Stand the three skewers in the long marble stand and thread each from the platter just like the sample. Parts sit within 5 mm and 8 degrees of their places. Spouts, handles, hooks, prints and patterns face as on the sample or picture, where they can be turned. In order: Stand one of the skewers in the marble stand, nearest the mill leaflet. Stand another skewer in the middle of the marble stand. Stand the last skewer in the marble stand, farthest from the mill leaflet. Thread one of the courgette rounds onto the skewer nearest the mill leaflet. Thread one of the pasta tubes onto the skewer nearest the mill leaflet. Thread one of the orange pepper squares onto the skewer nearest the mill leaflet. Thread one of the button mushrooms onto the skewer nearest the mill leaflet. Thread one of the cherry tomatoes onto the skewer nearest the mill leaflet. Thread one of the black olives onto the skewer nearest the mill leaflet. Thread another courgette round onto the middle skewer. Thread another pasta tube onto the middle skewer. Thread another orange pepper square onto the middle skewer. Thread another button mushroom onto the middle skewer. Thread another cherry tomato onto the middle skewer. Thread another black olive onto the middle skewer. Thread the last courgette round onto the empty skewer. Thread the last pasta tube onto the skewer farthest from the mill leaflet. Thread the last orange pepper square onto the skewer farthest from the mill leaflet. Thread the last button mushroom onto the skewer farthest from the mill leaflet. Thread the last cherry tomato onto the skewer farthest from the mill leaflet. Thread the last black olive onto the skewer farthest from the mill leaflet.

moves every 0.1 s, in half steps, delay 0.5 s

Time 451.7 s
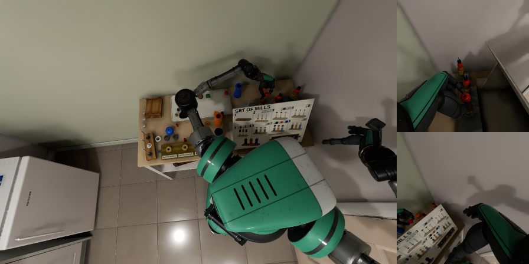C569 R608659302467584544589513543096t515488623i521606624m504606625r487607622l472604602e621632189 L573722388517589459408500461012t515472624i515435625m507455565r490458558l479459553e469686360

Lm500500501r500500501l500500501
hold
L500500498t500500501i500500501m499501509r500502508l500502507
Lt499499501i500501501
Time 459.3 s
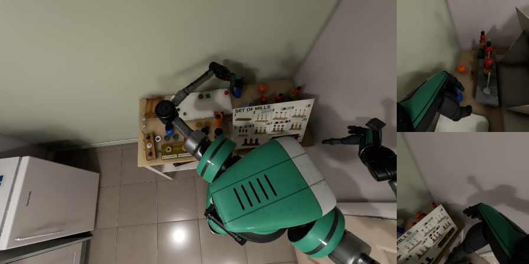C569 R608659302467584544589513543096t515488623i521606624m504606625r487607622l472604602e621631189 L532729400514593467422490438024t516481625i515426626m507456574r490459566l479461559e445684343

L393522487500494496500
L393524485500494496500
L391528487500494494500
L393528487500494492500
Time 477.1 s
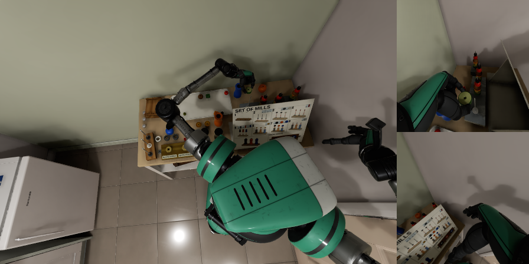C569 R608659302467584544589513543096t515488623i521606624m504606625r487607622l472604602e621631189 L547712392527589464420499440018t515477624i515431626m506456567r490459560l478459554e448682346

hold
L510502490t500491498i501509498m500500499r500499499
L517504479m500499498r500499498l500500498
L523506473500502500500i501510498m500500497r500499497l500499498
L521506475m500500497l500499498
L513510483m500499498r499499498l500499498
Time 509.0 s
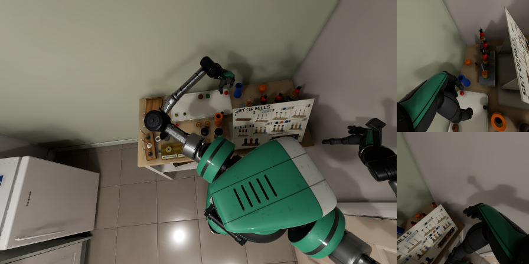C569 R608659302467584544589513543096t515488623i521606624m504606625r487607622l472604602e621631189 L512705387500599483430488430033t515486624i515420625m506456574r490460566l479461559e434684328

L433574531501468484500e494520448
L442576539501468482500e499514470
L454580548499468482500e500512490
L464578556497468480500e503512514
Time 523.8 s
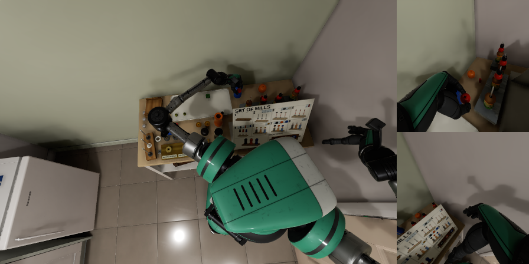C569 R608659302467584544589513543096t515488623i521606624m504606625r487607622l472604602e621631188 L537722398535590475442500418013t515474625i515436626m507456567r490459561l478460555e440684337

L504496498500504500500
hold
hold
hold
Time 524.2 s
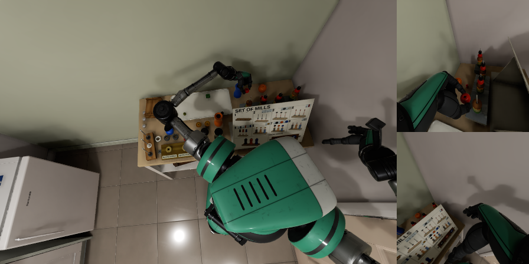C569 R608659302467584544589513543096t515488623i521606624m504606625r487607622l472604602e621631188 L546715392528589466424499435013t515474625i515436626m507456567r490459561l478460555e446682344

hold
hold
L508502492t501491498i501507498r500500499
L517504481m500500499l500499499
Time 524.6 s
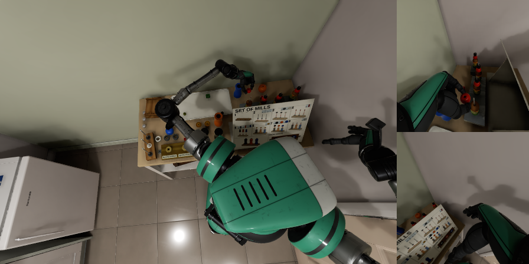C569 R608659302467584544589513543096t515488623i521606624m504606625r487607622l472604602e621631188 L548713391527589464420500440013t515474625i515436626m507456567r490459561l478460555e448682346

L521504477i501508498m500500498r500499498l500499498
L519506479
L511508487
L506512496
L500514500
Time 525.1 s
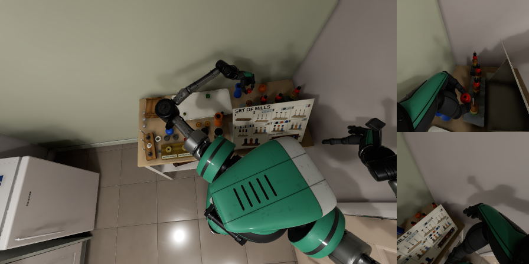C569 R608659302467584544589513543096t515488623i521606624m504606625r487607622l472604602e621631188 L549714390527589464420500439012t515474625i515437626m507456567r490459560l478460555e448682346

L500514500
L500512500
L500512500
hold
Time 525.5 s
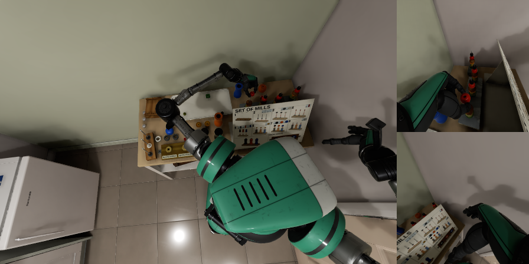C569 R608659302467584544589513543096t515488623i521606624m504606625r487607622l472604602e621631188 L552715387527589464420500439012t515474624i515437626m507456566r490458558l478459553e448682346

hold
hold
Lt500491498i501509498m500500499r499500499
L500502500t500490498m500499498l500500499
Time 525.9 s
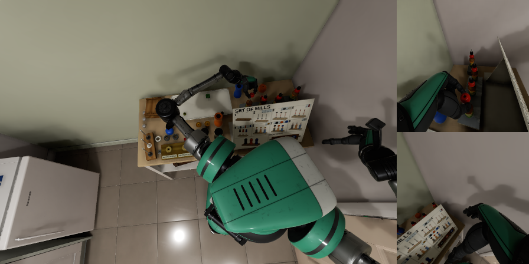C569 R608659302467584544589513543096t515488623i521606624m504606625r487607622l472604602e621631188 L552718387527589464420500439012t515473624i515437626m507456566r490458558l478459553e448682346

L500504500r500499498
L500506500
L500506500l501499499
L500508500
L500508500
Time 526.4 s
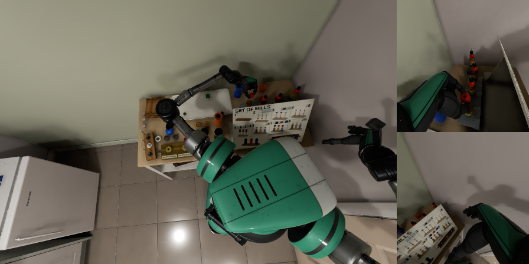C569 R608659302467584544589513543096t515488623i521606624m504606625r487607622l472604602e621631188 L552719387527589464420500439012t515473624i515437626m507456565r490458558l478459553e448683346

L500508500
hold
hold
hold
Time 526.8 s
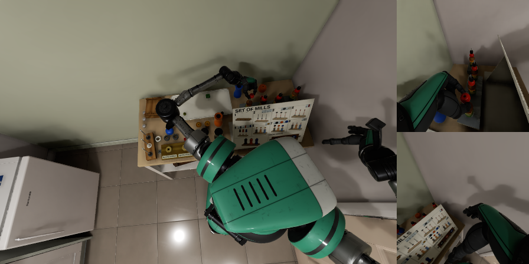C569 R608659302467584544589513543096t515488623i521606624m504606625r487607622l472604602e621631188 L552720387527589464420500439012t515473624i515436626m507455564r490457556l478458551e448683346

L500502500
L500506500
L500510500
L500514498
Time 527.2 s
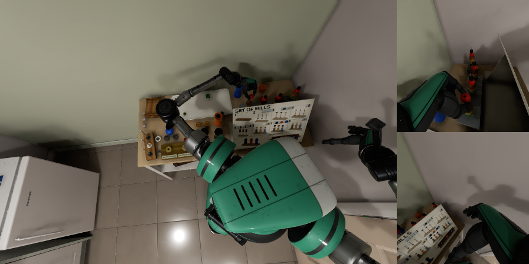C569 R608659302467584544589513543096t515488623i521606624m504606625r487607622l472604602e621631188 L552721387527589464420500439012t515473624i515436626m507455564r490457556l479458551e448683346

L500516498
L500518500
L500520500
L500520500
L500520500
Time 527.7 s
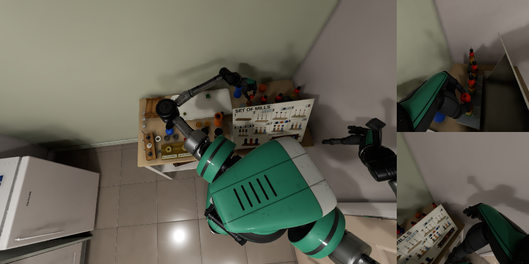C569 R608659302467584544589513543096t515488623i521606624m504606625r487607622l472604602e621631188 L552722387527589464420500439012t515473624i515436626m507455564r490457556l479458551e448683346

L500518500
L500518500
L498520500
L498520500
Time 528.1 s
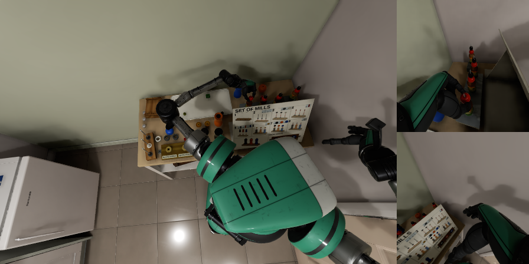C569 R608659302467584544589513543096t515488623i521606624m504606625r487607622l472604602e621631188 L552726387527589464420500439012t515473624i515436626m507455564r490457556l479458551e448683346

L500518500
L500512500
hold
hold
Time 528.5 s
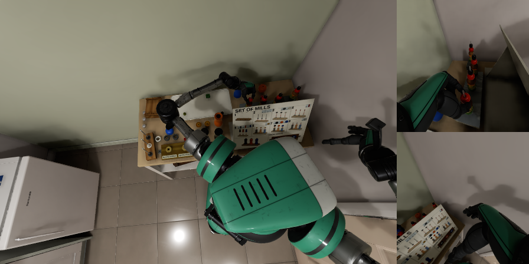C569 R608659302467584544589513543096t515488623i521606624m504606625r487607622l472604602e621631188 L552730387527589464420500439012t515473624i515436626m507455564r490457556l479458551e448684346

hold
Lt500495499i501507498
Lt500498500i500502500
Lt500501500i500499500
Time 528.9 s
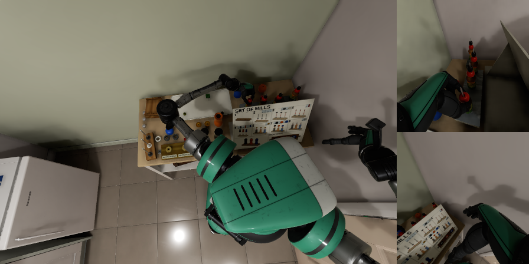C569 R608659302467584544589513543096t515488623i521606624m504606625r487607622l472604602e621631188 L552733387527589464420499439010t515472624i515438626m507455564r490457556l479458551e448684346

Lt500501500i500499500
Lt500502500i500498500
Lt500502500i500498500
L492494508t500505500i500493500m500500502r500501501l500501501
L483490519t500508500i500491500m500502504r500502503l500500503
L465494530502506500500t500505500m499500506r500501503l500502505
L448504534504512502500m499500506r500501506l500501503
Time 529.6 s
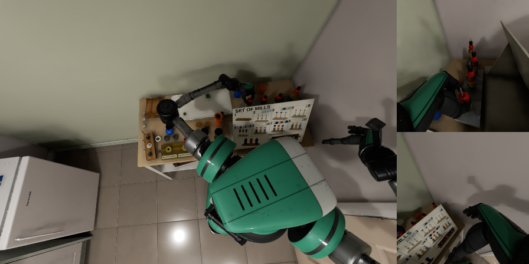C569 R608659302467584544589513543096t515488623i521606624m504606625r487607622l472604602e621631188 L552733387527589464420499439013t515473625i515436626m507455564r490457556l479458551e448684346

L433524523506522502500m500500506r500501505l501503504
L428542501508530502500m500500502r500500504
L427550485508534504500i500500499m500500502r500500502l501501503
L429548477510534504500m500500502r500500502
L431546471510534504500m500500502
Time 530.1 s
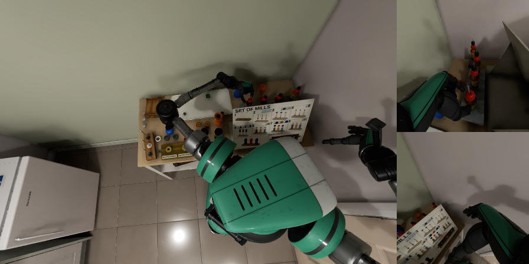C569 R608659302467584544589513543096t515488623i521606624m504606625r487607622l472604602e621631188 L548732390526590464420500441023t515480625i515427626m507456568r490459559l478459554e447684345

L433544469508534506500
L437546471508532506500
L445546476506528504500e489506486
L465540486504518502500
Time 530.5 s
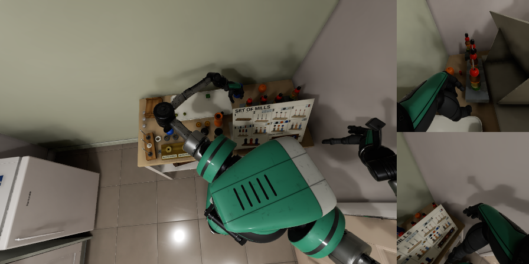C569 R608659302467584544589513543096t515488623i521606624m504606625r487607622l472604602e621631188 L531741391516592465408501460024t515480624i515426625m506456573r490459564l479462558e443684340

L486530495502508502500
L496514498
L500506498500502500500
hold
